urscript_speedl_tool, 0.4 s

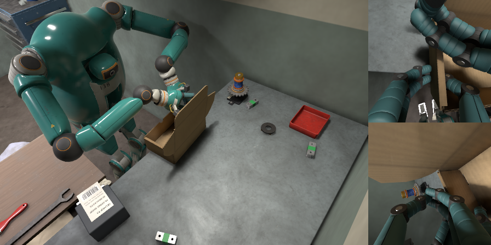R -14 661 717, 81 54 26, -51 84 -16, 0, tips 0 -3 143, 12 0 145, -12 0 145. L -65 736 745, 31 86 -41, -65 -12 -75, 7, tips 0 20 145, 12 -4 146, -12 -3 147. Base. Camera 1614, -7 72 69, 99 10 0

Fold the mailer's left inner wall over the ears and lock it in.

speedl(in_tool([0.005, 0.043, 0.015, 0.02, -0.05, -0.02]), a=5) # right
rq_move(254) # right
set_thumb([0.000, -0.052, 0.028]) # right
set_index([0.000, 0.041, 0.022]) # right
set_middle([0.000, 0.041, 0.022]) # right
speedl(in_tool([0.000, 0.000, 0.000, 0.00, 0.00, 0.00]), a=5) # left
rq_move(255) # left
set_thumb([0.000, -0.031, -0.015]) # left
set_index([0.000, 0.023, -0.010]) # left
set_middle([0.000, 0.023, -0.014]) # left
set_base([0.000, 0.000, 0.000])
